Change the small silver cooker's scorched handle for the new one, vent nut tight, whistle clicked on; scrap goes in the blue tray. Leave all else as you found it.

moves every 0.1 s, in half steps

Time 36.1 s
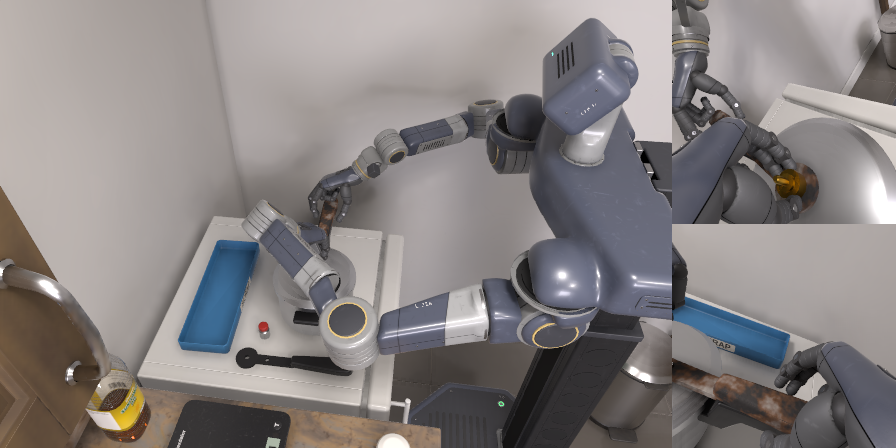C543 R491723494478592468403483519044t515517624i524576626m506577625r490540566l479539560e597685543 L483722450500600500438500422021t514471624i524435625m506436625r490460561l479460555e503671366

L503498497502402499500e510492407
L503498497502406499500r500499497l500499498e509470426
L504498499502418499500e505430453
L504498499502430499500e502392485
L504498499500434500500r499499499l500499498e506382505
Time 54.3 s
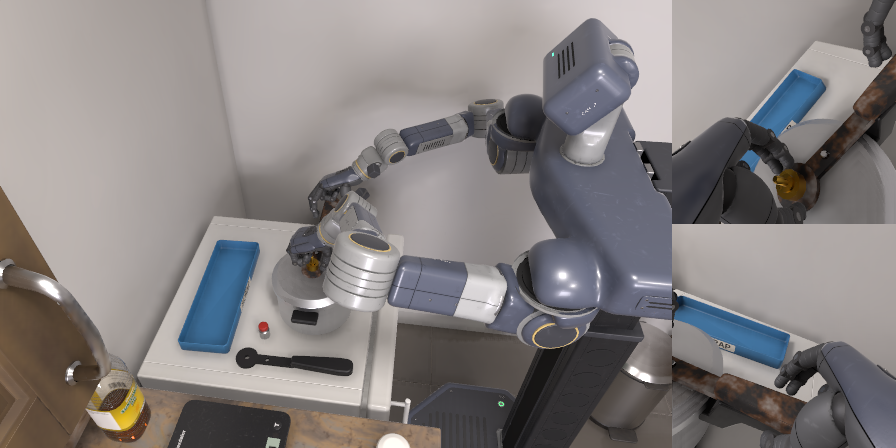C543 R491723494478592468403483519044t515517624i524576626m506577625r490540566l479539560e597685543 L482721450500600500590499457037t515479624i523428625m506427626r490460566l478461560e507635365

L501500498502572499500
L499498498502564501500e499516463
L499498498502560501500
L499498498501558502500e489570457
L499498498500558500500e487606462
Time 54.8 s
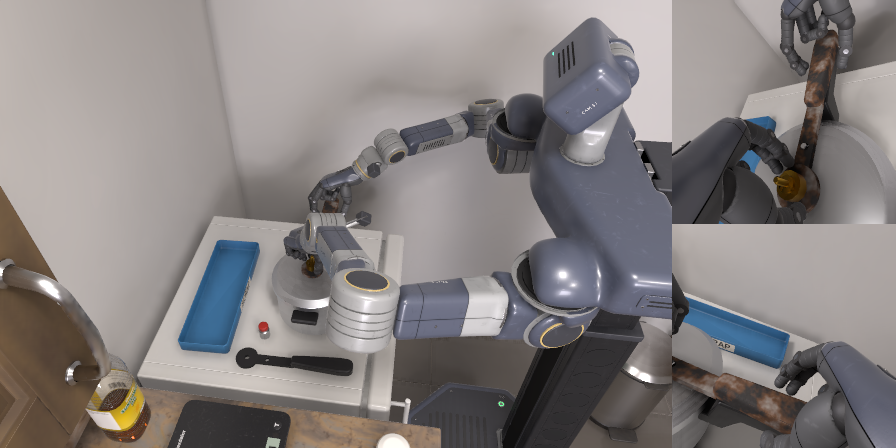C543 R491723494477592468403483519044t515517624i524576626m506577625r490540566l479539560e597685543 L482721450500600501541500409037t515479624i523428625m506427626r490460566l478461560e506643353

L501500498500564500500e490634474
L501500498501570502500e497634497
L501500496501578502500e499612532
L501500498499590502500
L502502499499598502500
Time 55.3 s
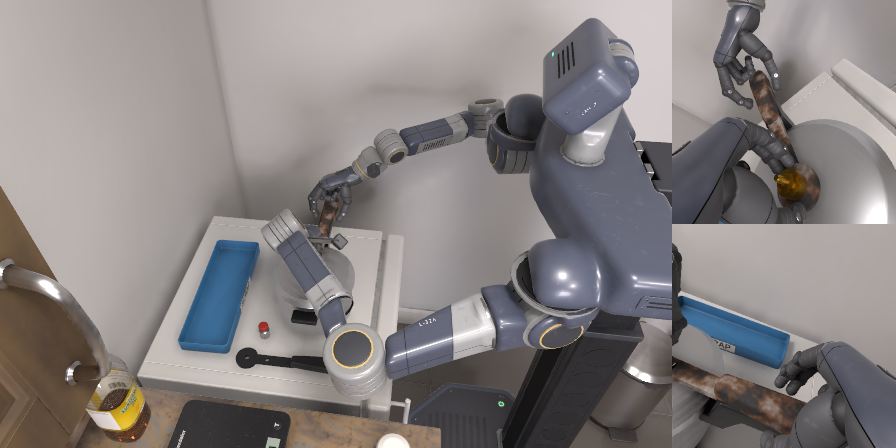C543 R491723494478592468403483519044t515517624i524576626m506577625r490540566l479539560e597685543 L482721450501600501481501402037t515479624i523428625m506427626r490460566l478461560e505673356

L502500499500600500500
L502498499500600500500e496474618
L501498498501598502500
L501496498501574502500t500496501i501505500m500506500
L503496497499536502500
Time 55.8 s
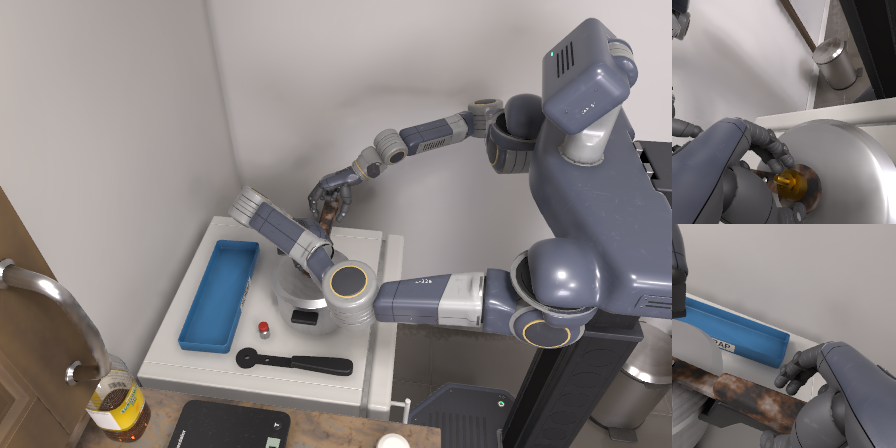C543 R491723494478592468403483519044t515517624i524576626m506577625r490540566l479539560e597685543 L482721450501600501410502456037t515479624i523428626m506427626r490460566l478461560e505669385

L500498494499512502500t500495500i500505500m500506500
Lt500494500i500506500m500506500
Lt500494500i500506500m500506500
Lt500499499i500502499m500502499
Lt501493498i499504499m500504498r500500499l501500499
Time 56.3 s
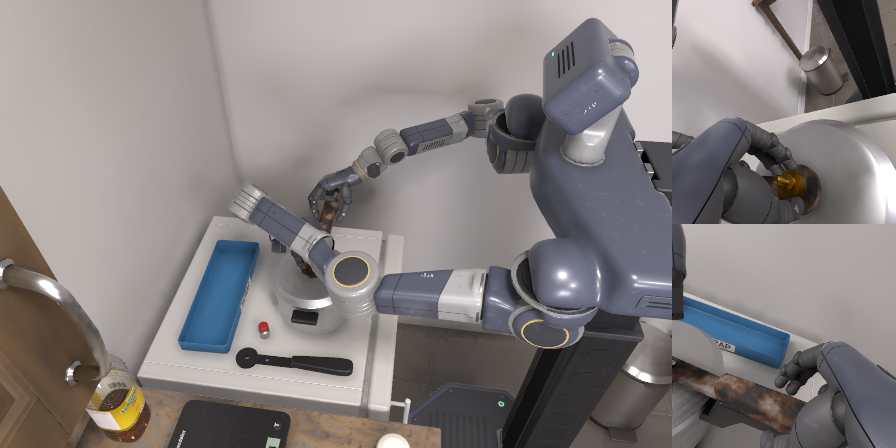C543 R491723494478592468403483519044t515517624i524576626m506577625r490540566l479539560e597685543 L482721450501600501406501465024t515473625i524434626m507435626r490460566l478461560e505668388

Lt502486496i498507498m499507497r500500497l501500497
L501498496500476500500t502482495i498509497m499509496e493500469
L501498496500436500500r500500497l501500497
L503498495500410500500i499511497m500509497r500500497e488516383
L503498495500400500500l500500498
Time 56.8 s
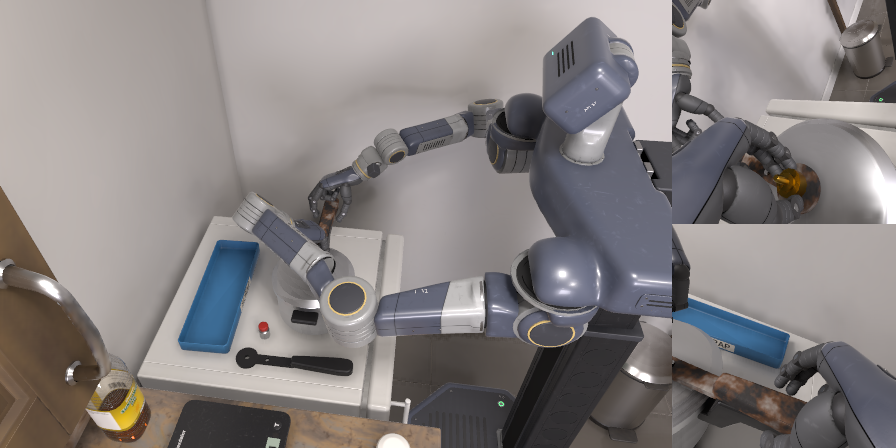C543 R491723494478592468403483519044t515517624i524576626m506577625r490540566l479539560e597685543 L482721450500600500428500431021t515471624i524435625m506436625r490460562l479461556e503670372

L503498497500400500500r500500497l500500498
L503498497502402499500e510492409
L503498497502408501500t502483495i498510497r500499497l500499498e507462433
L504498499502420501500e505442455
L504498499502426499500
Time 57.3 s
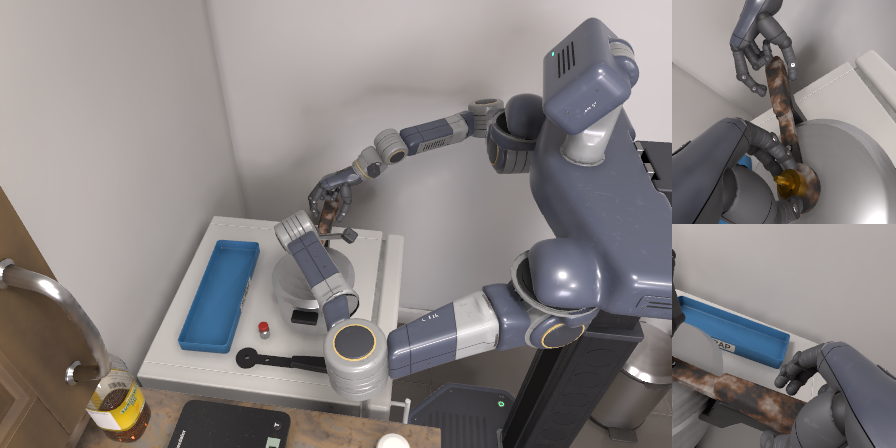C543 R491723494478592468403483519044t515517624i524576626m506577625r490540566l479539560e597685543 L482721450500600500508500400021t514472624i524436625m506436625r490459558l479460553e505664350

L504498499500432500500t503482495r500499499l500499498
L504498499500436500500e500432515
L504498499499436498500e500434527
L504498499501434498500r499499499
L504498499502428499500
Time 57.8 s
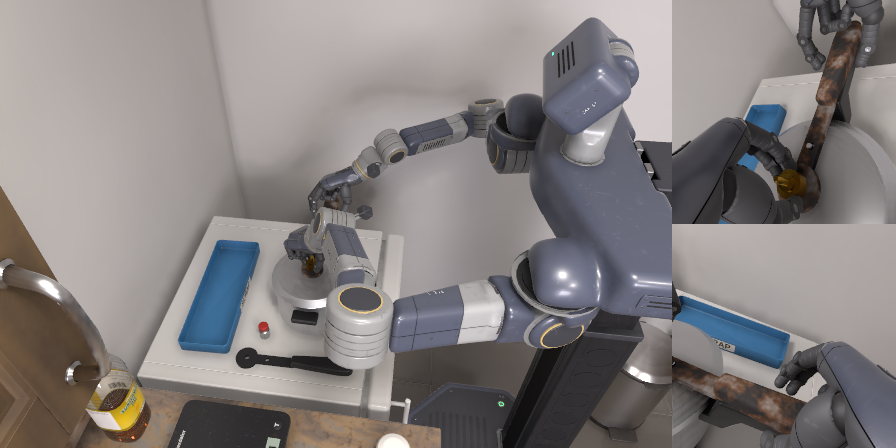C543 R491723494478592468403483519044t515517624i524576626m506577625r490540566l479539560e597685543 L482721450500600500565500424021t514472624i524435625m506436625r490458557l478459551e505647354

L504498501500424500500e494486556
L502498501500416500500
L502498501500406500500e495500587
L502498501499400498500
L501498502499398498500e505514599
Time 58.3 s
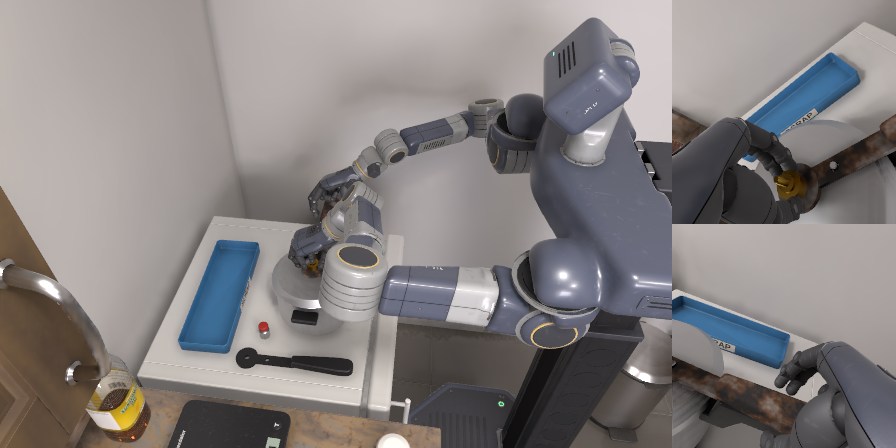C543 R491723494478592468403483519044t515517624i524576626m506577625r490540566l479539560e597685543 L482721450500600501600500496021t514472624i524436625m506437625r490458556l478459551e504646373

L501498502500398500500
L501498502500400500500e515526592
L502498501499400498500
L502498499499398498500t505482495r500499500
L504498499499398498500e528534571
